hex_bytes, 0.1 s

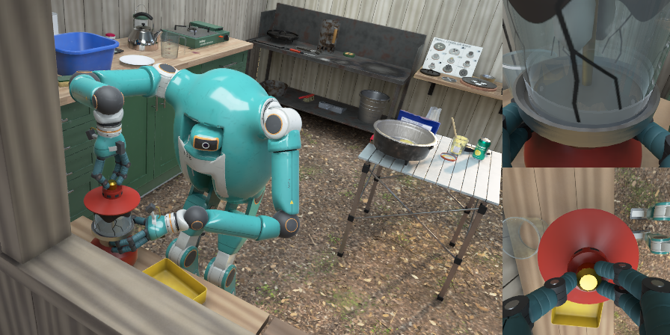R -299 640 999, 0 100 1, 50 -1 87, 17, tips 0 -17 144, 12 16 146, -12 18 146. L -287 825 1004, -95 26 -18, -18 0 98, 74, tips 0 44 145, 12 -45 147, -12 -49 147. Base. Camera 912, 6 48 88, 99 -13 0

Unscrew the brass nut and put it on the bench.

7FB7FE80080080457EFC480080080080080080080080080080080080080080080086A800800800800800800800800800800800800
